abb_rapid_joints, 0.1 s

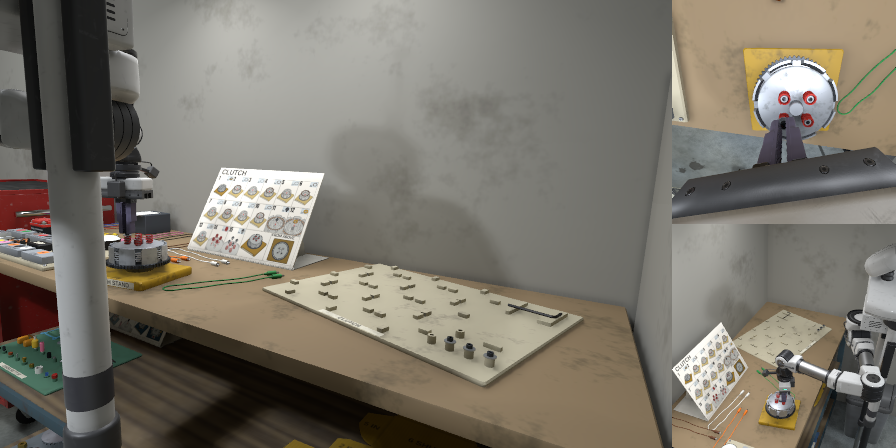R joints -108 92 90 125 88 89 145, 518 278 124, 0 -1 -100, 30 -95 1, 8. Torso joints 680. Base. Camera -174 -592 299, 90 42 -14, 43 -90 4
MoveAbsJ [-107.6,91.8,89.8,125.0,87.9,89.3,144.9], vmax, fine, tool0;
g_MoveTo 8.1;
Set_torso [680.0];
Set_base [0.0,0.0,0.0];

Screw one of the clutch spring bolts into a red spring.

MoveAbsJ [-107.6,90.8,89.5,125.1,88.6,89.9,164.3], vmax, fine, tool0;
g_MoveTo 18.4;
Set_torso [681.2];
Set_base [0.1,0.0,0.0];
